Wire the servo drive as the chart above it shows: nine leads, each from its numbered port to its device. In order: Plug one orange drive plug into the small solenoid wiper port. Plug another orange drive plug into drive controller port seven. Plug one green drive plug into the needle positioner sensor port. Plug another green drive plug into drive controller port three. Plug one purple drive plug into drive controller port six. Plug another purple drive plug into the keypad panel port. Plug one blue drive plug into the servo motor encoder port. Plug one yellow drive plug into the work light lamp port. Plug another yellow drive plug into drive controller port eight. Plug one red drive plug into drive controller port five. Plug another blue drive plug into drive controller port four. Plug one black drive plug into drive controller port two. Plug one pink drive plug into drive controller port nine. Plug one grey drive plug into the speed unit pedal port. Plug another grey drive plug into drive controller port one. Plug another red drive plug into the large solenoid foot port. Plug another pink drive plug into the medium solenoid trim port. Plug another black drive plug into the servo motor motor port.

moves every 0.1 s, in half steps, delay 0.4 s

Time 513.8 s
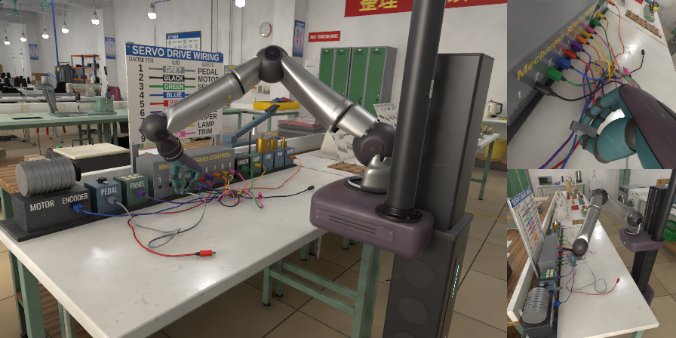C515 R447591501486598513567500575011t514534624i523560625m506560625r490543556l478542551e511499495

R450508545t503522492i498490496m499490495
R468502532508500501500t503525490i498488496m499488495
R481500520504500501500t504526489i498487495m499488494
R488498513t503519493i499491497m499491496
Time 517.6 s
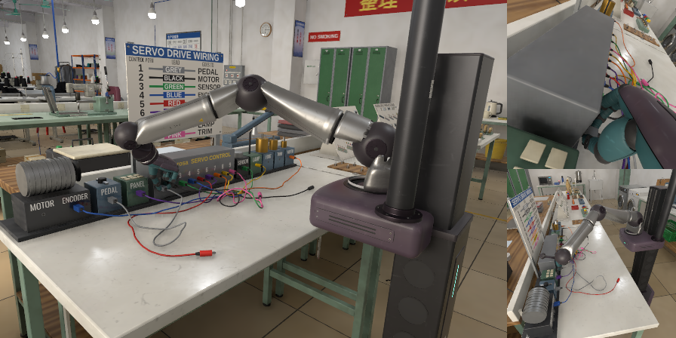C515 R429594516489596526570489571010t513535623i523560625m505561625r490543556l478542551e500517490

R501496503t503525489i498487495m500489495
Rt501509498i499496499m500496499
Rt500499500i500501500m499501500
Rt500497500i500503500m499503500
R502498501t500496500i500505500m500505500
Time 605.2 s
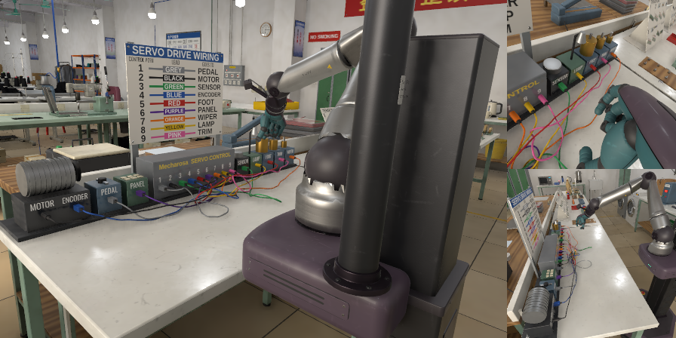C515 R509558542468594509528500596032t515514608i516579609m506544574r490540566l478539559e575481447

hold
R501496498500498500500
hold
hold
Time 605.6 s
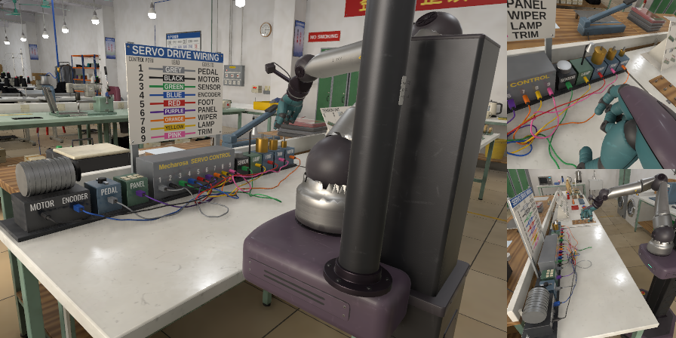C515 R518547533466594502504500600032t515514608i516579609m506544574r490540566l478539559e591486436

hold
R499500497
hold
hold
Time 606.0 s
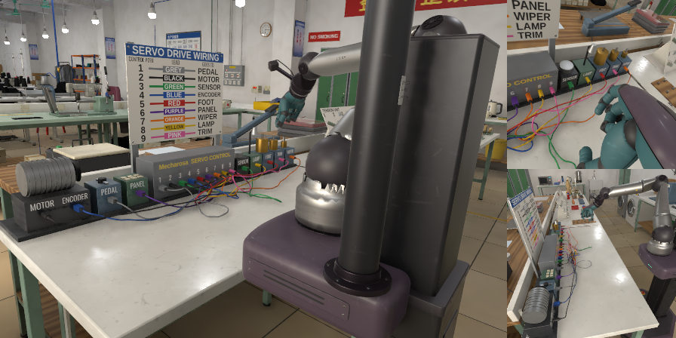C515 R519546533466594500502500600032t515514608i516579609m506544574r490540566l478539559e593487436

hold
hold
hold
hold
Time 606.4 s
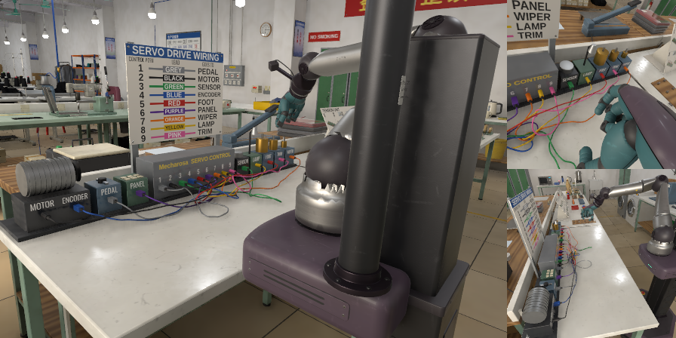C515 R519546533466594500502500600032t515514608i516579609m506544574r490540566l478539559e593487436

hold
hold
hold
hold
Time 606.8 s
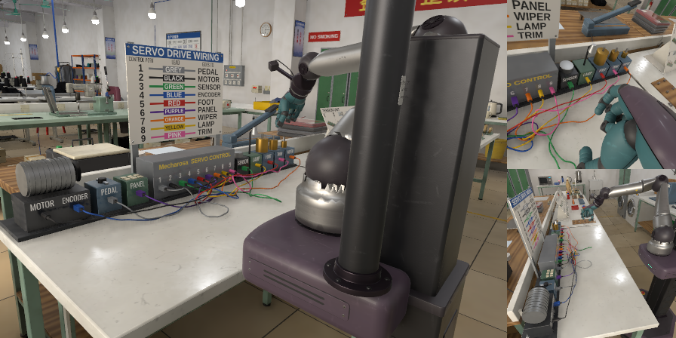C515 R519546533466594500502500600032t515514608i516579609m506544574r490540566l478539559e593487436

done
